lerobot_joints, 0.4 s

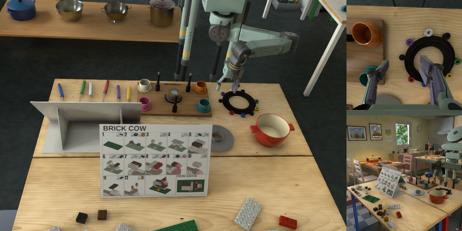R joints -71 93 75 136 72 98 111, 531 8 92, -8 -5 -99, -4 100 -5, 75. Torso joints 592. Base. Camera 1750 -464 1139, -69 12 -71, 8 99 9
{"j1.pos": -71.3, "j2.pos": 92.5, "j3.pos": 75.1, "j4.pos": 135.6, "j5.pos": 71.8, "j6.pos": 97.7, "j7.pos": 111.3, "grip.pos": 62, "t1.pos": 592.1, "forward.pos": 0.0, "left.pos": 0.0, "turn_left.pos": 0.0}

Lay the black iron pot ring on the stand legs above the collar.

{"j1.pos": -72.7, "j2.pos": 89.7, "j3.pos": 82.0, "j4.pos": 139.7, "j5.pos": 83.8, "j6.pos": 95.4, "j7.pos": 118.1, "grip.pos": 62, "t1.pos": 592.1, "forward.pos": -0.1, "left.pos": -0.2, "turn_left.pos": 0.0}
